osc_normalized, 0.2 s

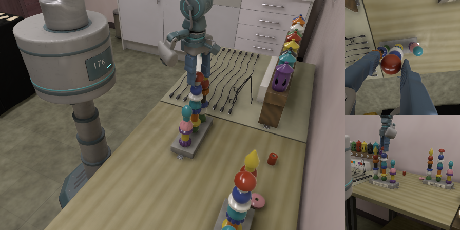R 542 15 274, 0 1 -100, -38 -93 0, 54. Base. Camera 829 -688 731, -36 69 -62, 89 46 0

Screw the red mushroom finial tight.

[0.024, -0.001, 0.003, -0.011, 0.002, 0.214, 0.70, 0.000, 0.000, 0.000]
